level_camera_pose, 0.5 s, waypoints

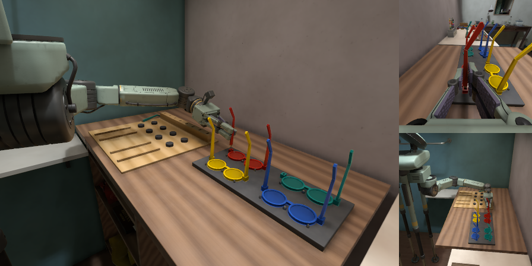R 107 248 637, 64 28 -71, -74 -1 -67, 10. Base. Camera 1135, 1 37 93, 100 -3 0
R527562409564528429426499433010 B500500500

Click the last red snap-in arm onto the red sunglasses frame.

R527565409564528429426499433000
